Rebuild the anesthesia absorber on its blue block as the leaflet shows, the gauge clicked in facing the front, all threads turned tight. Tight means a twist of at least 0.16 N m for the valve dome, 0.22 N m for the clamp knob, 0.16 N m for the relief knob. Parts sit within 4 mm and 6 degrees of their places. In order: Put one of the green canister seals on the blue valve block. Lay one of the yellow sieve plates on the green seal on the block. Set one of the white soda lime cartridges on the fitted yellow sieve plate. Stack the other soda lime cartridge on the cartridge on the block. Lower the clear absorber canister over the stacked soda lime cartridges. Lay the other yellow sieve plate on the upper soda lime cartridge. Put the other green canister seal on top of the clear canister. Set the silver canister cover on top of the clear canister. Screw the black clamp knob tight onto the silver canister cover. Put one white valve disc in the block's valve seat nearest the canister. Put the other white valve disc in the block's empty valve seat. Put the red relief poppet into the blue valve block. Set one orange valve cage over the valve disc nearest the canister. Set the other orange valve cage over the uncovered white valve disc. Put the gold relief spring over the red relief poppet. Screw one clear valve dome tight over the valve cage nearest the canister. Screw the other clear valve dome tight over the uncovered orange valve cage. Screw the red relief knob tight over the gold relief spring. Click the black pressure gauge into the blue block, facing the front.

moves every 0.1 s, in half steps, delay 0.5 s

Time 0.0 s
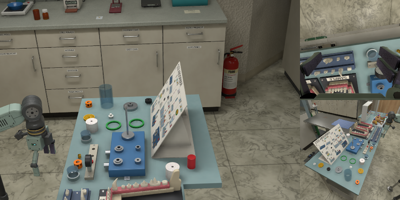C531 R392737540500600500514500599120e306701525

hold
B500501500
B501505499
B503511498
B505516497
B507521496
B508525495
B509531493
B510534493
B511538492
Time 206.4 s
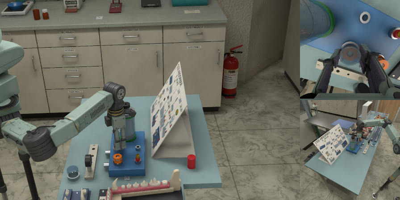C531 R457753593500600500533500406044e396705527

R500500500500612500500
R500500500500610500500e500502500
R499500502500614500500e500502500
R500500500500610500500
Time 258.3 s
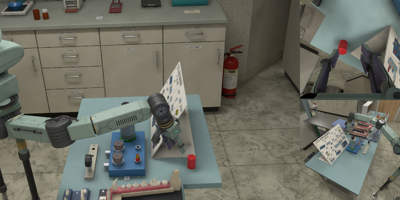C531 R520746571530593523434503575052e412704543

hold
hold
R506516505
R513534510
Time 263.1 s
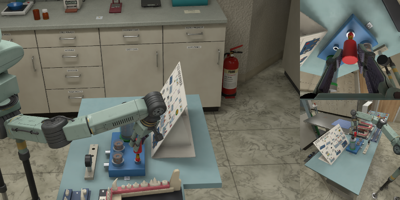C531 R479739571471591530429501430035e409703541

R500504500
R500508500
R500512500
R500512500
R500510500
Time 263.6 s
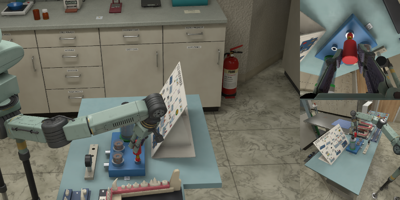C531 R479740571470590530431501428035e409702541

R500510500
R500512500
R500512500
R500512500
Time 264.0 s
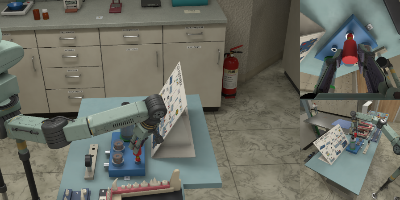C531 R479742571470590530431501428035e409703540

R500510500
R500510500
R500510500
R500512500
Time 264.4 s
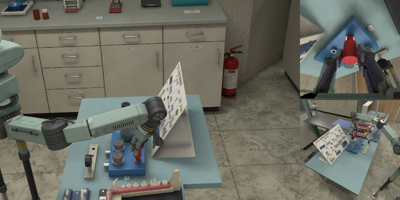C531 R479744571470590530431501428035e409704540

R500512500
R500510500
R500510500
R500510500
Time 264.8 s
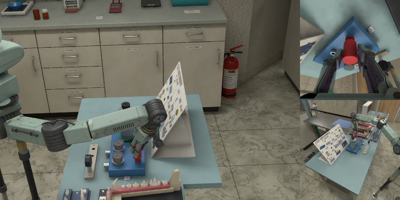C531 R479746571470590530431501428035e409705539

R500512500
R500512500
R500500500
hold
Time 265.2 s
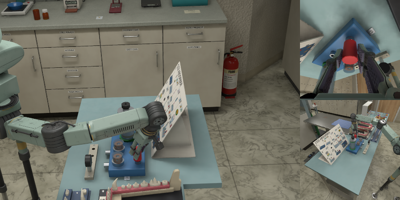C531 R479749571470590530431501428035e409706539

hold
hold
hold
hold
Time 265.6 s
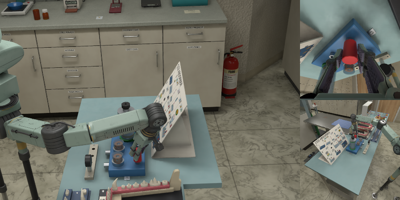C531 R478750571470590530431501428034e409707538

R501500498
R501500498502500501500
R503502500503500502500e502492507
R501502498503500502500e502488507
Re499488504
R500500500
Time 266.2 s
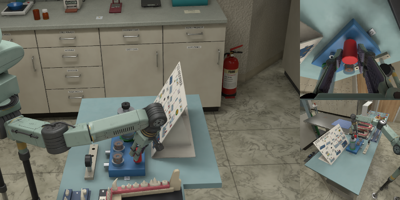C531 R479750571470590530431501428034e409707538

R500502500
R500506500
R500508500
R500506500
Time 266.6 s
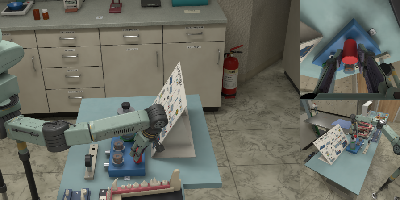C531 R479750571468589532431501428034e409706539

R500504500
hold
R500502500
hold
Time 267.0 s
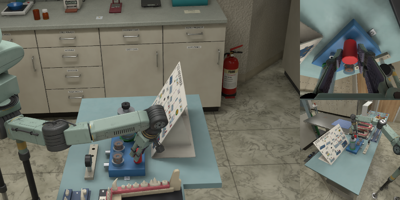C531 R479751571468589532431501428034e409705539

hold
R500500500500500500510
R500500500500500500509
hold
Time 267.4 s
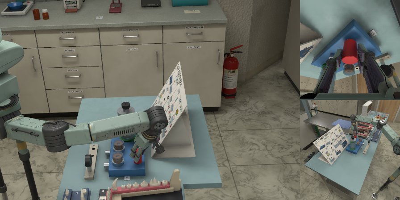C531 R479752571468589532431501428034e409706539

hold
R500500500498490499500
R502500501496458495500
R502500504494428491500e527480541
R501500508494416491500
R500498507496414489500e513474530
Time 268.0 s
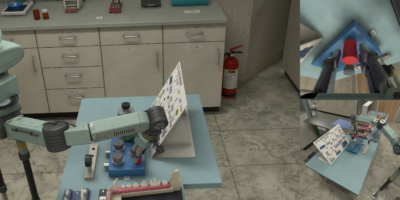C531 R479752571468589532431501428044e409706539

R499500504498412489500
R498498503500410487500
R498498503501412488500
R498498503503412490500
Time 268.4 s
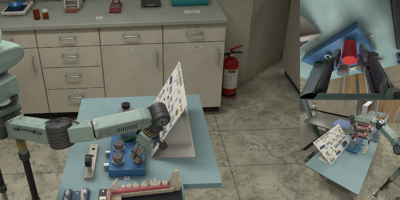C531 R479752571464591521453502412044e412704544

R498500503506414489500
R497500500507414490500
R496500499509414492500
R497500500510414493500
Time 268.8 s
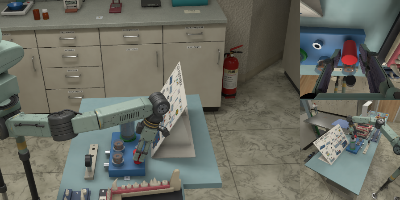C531 R479752572467594497513501401044e413700547

R497500500511414496500
R497498500512414497500
R498498499511414498500
R498500496512414501500
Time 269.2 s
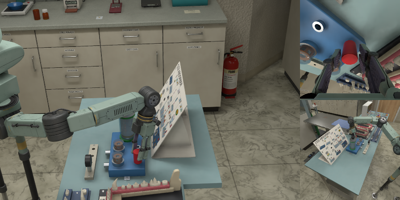C531 R478752573481597482570500428044e409698543

R498500499513412502500
R500500497512412504500
R500500497511414506500
R501500498510412507500
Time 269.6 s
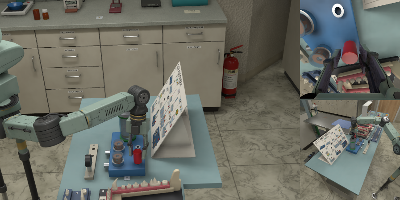C531 R478752573497598483598500483044e403698536

R501500498508414509500
R501500498507424508487
R500500500504456505500
hold
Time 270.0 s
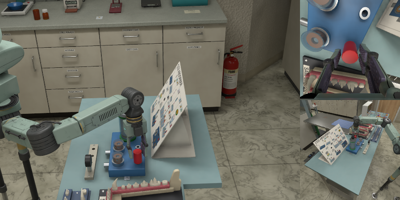C531 R477751572504600492590500544044e399703530

R500500500500498500500
hold
hold
R500500500500514500500
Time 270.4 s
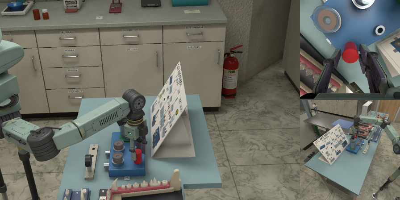C531 R477751572501600500549500587044e399707529

R500500500500556500500
R500500500500596500500
R500500500500612500500
R500500500500616500500
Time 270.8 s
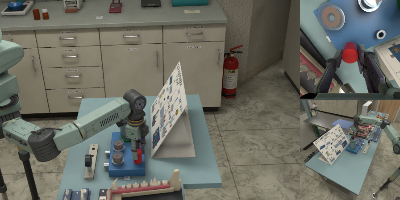C531 R478751572500600500543500590034e400707529

R500500500500618500500
R500500500499618502500
R500500500499616502500
R500500500500616500500
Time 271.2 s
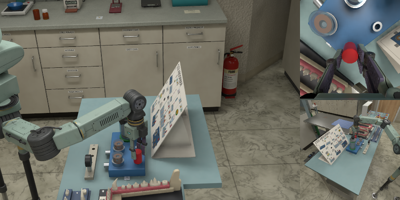C531 R478751572500600500572500569034e399706529

R500500500500618500500
R502500501500616500500
R503500500500616500500
R503500500500618500500
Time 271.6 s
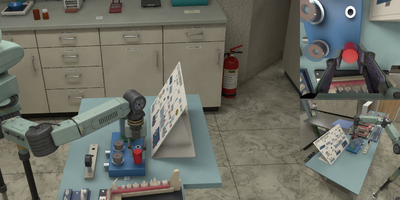C531 R477751572500600500600500492034e398702530

R503500500500618500500e502500501
R503500500500618500500
R503500500500620500500e503504500
R501500498500618500500e504508498
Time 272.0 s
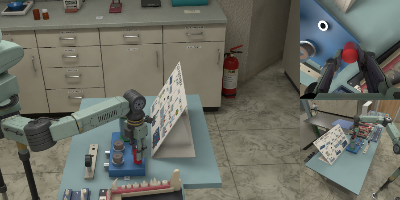C531 R477752572500600500561500421034e397697531

R501500498500616500500
R501500498500616500500e502498501
R502500497500618500500e503506500
R502500497500616500500
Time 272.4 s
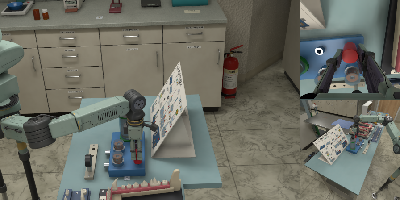C531 R477752572500600500482500402034e397695531

R501500498500616500500e500494503
R501500498497620500500e498502499
R500500497499620502500
R500500497500606500500
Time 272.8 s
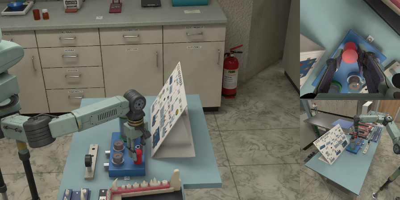C531 R477752572500600500415500448034e397695531

R500500497500580500500
R500500500499552502500e493446525
R501502496499538502500e487404550
R502500494500526500500e488416549
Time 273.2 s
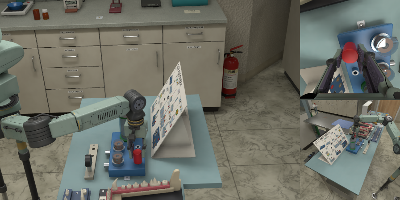C531 R478752572500600500404500530034e397696531

hold
hold
hold
R501500498500500500500
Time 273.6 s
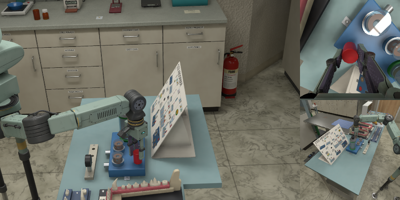C531 R478752572500600500437500578034e396690534

hold
hold
hold
R500500500500500500500
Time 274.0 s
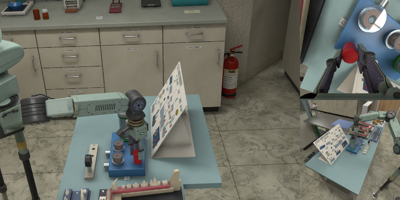C531 R478752572500600501447499585034e394679540

hold
hold
hold
R500500500500500500510
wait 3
R500500500500486500500e503512492
R498500499499444502500e511558466
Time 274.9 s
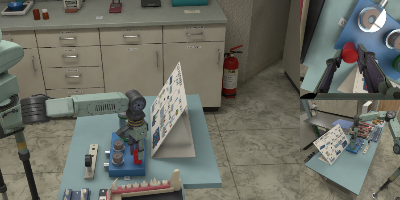C531 R478752572500600501447499585034e394679540

R499500494497402500500e515590451
R499502494498380499500
R500500497500376500500
R502498501500378500500
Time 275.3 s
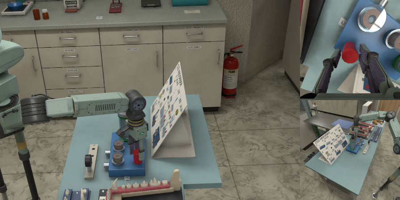C531 R478752572500600501447499585044e394679540

R502500501500378500500
R500502500502376501500
R498500499502378501500
R500500500500378500500
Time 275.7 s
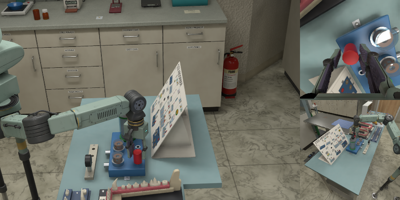C531 R477752571500600500405500531044e396692533

R499500502500376500500
R499502502500376500500
R500500500500378500500
R500500500500378500500
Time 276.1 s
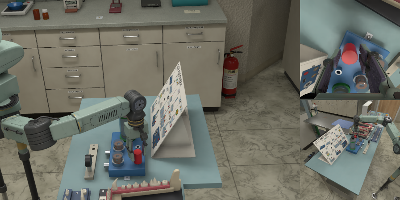C531 R478752571500600500415500447044e397697531

R500500500500378500500
R500502500500378500500
R500500500500378500500
R500500500499376502500
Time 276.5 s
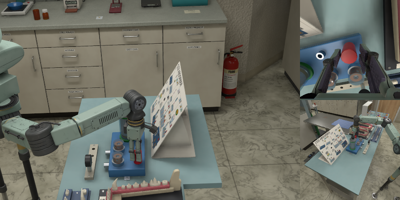C531 R477752572500600500488500401044e398702530

R500500500499378502500
R502500501502378501500e499492502
R500500500502378501500
R500498500500378500500
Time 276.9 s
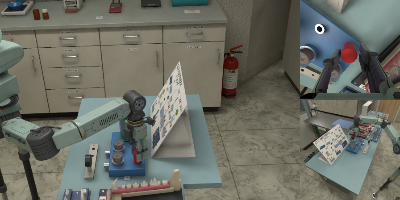C531 R477752571500600500569500427044e399706529

R500500500500388500500
R500500500500430500500
hold
hold
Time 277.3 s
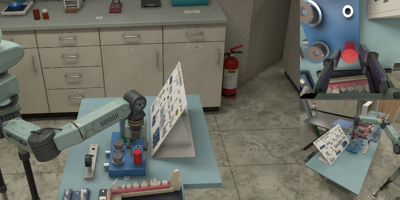C531 R477752572500600500600500507044e400707529

R500502500500500500487
hold
R500502503500508500500
R500500503500548500500
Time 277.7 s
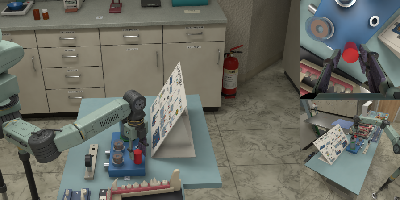C531 R477752572500600500576500565044e400709529

R499500502500592500500
R500500500500616500500
R500500500500616500496
R500500500500620500500
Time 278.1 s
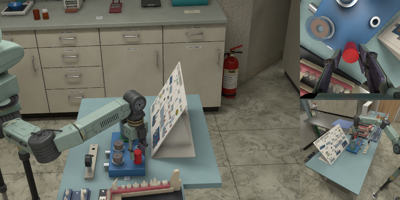C531 R477752572500600500576500565038e400709529

R500500500500618500500
R500500500500616500500
R502500501500620500500
R502500501500620500500
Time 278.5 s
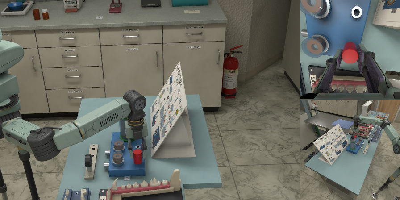C531 R477752572500600500600500507034e399707529

R503500500498618499500
R501500498498618499500
R501500498498618499500
R501500498500618500500
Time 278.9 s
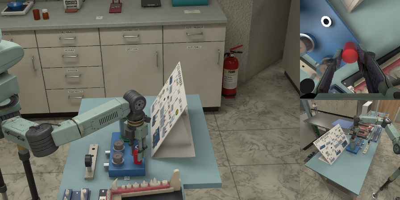C531 R477752572500600500572500430034e398703530

R501500498500616500500e500496503
R501500498498616499500
R501500498498618499500e502498501
R501500498497618500500e503504500
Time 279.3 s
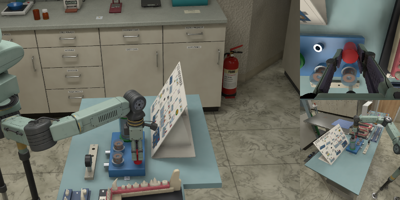C531 R477752572500600500494500400034e397698531

R501500498499616502500
R500500497500616500500e501504498
R500500497500618500500e501506498
R500500497500620500500
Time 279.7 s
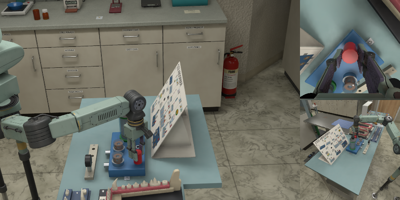C531 R477752572500600500422500438034e397696531

R500500497499610502500
R500500497499572502500
hold
hold
